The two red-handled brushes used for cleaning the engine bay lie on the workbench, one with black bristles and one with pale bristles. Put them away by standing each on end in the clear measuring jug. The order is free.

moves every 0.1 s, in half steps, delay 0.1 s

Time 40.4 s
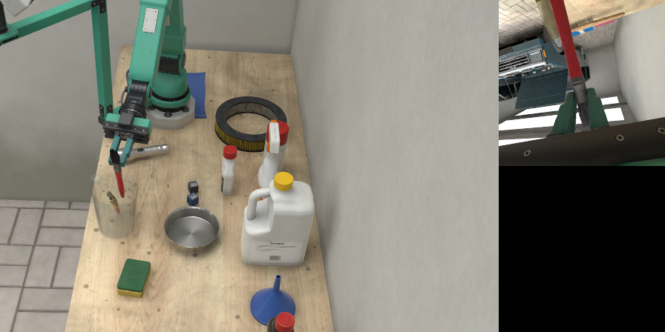C543 R441779544485526405599500485017

R504602526
R504598524
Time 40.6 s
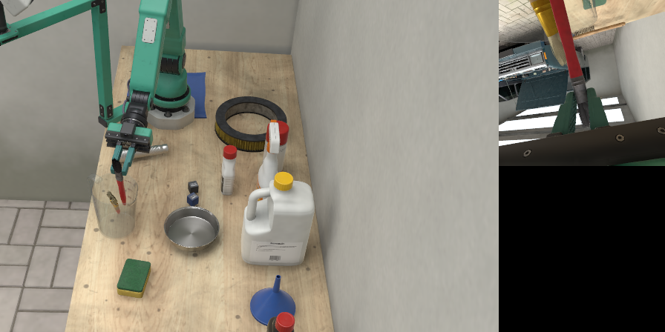C543 R441790547485526405599500485017

R502582520
R502566516
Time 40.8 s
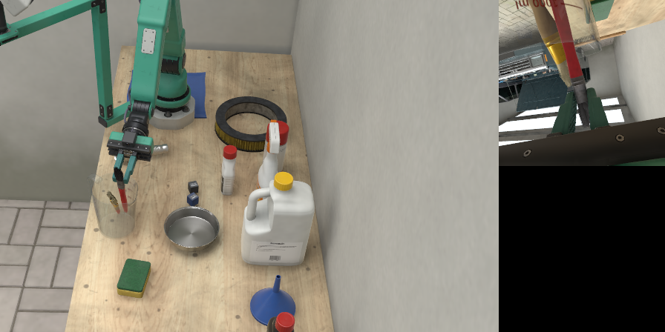C543 R442799549485526405599500485017

R502548512
R502536508
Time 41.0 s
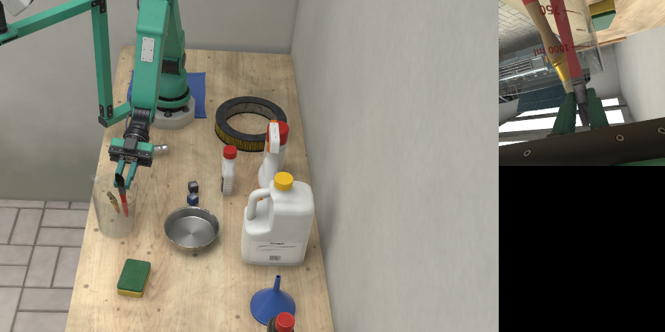C543 R442803550485526405599500485017

R500520504
R500508502
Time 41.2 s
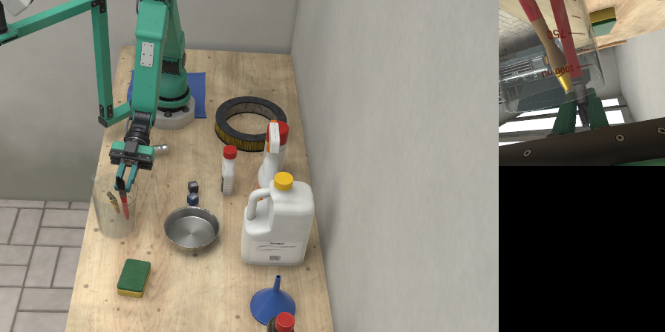C543 R442806551485526405599500485017

hold
hold
R500500500500500500515
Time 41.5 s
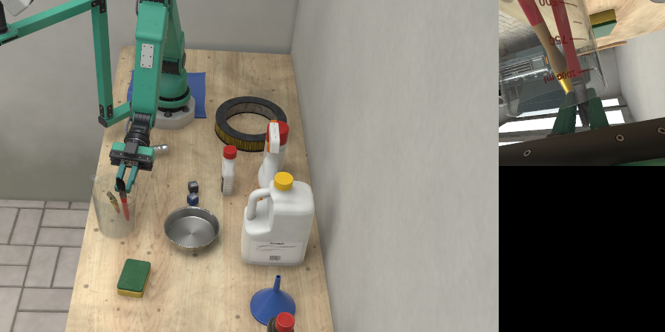C543 R442806551485526405599500485017

R500500500500500500511
hold
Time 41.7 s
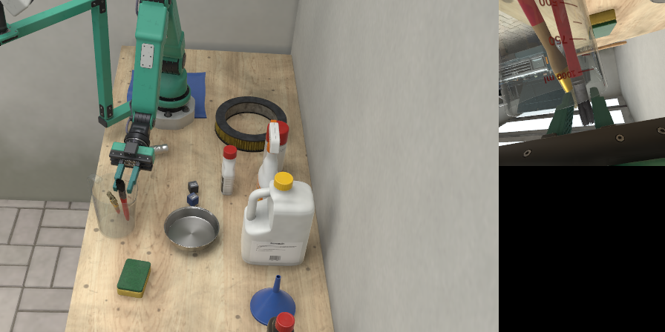C543 R442806551485526405599500485032

hold
R502494512
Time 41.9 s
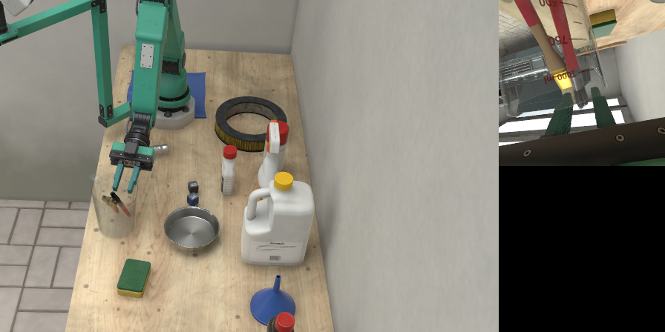C543 R442806551485526405599500485028

R504484530
R506464548
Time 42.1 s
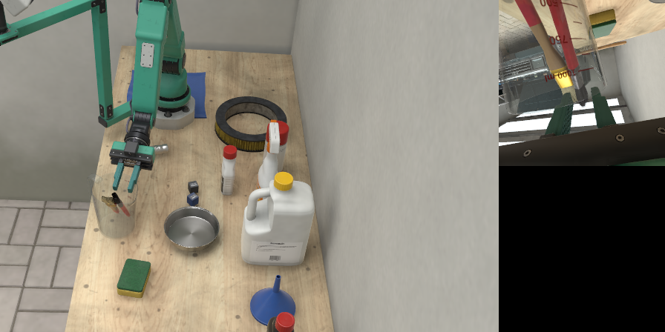C543 R442805553485526405599500485028

R508440556
R508422556
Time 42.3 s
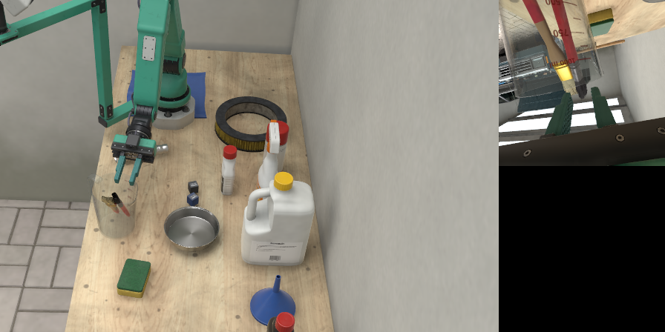C543 R443800558485526405599500485028

R508410552
R506416544
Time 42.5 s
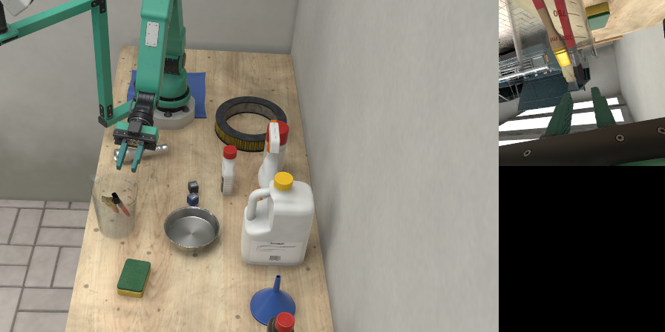C543 R444792563485526405599500485028

R504432536
R502456522
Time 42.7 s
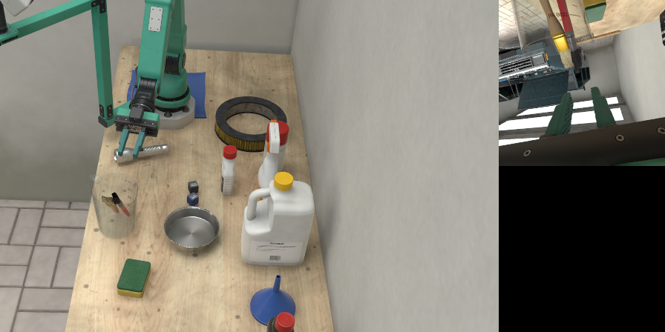C543 R445785567485526405599500485028

R502478512
hold
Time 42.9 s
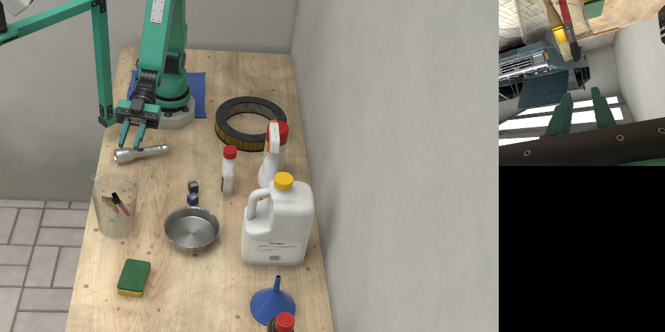C543 R445783568485526405599500485028

hold
hold
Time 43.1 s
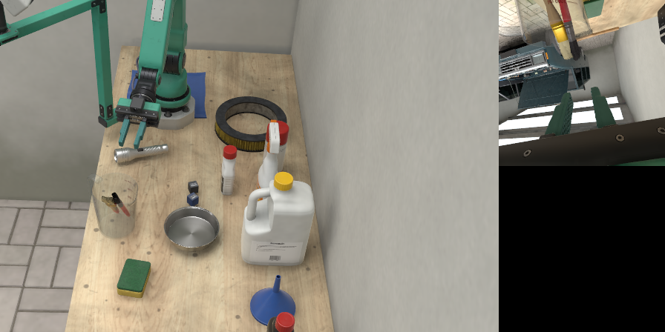C543 R445782568485526405599500485028

hold
hold
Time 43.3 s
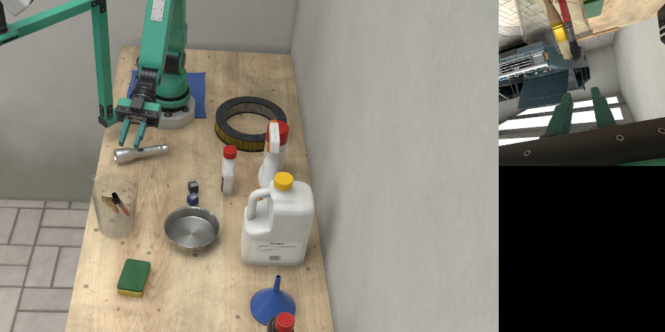C543 R445782568485526405599500485028

hold
hold
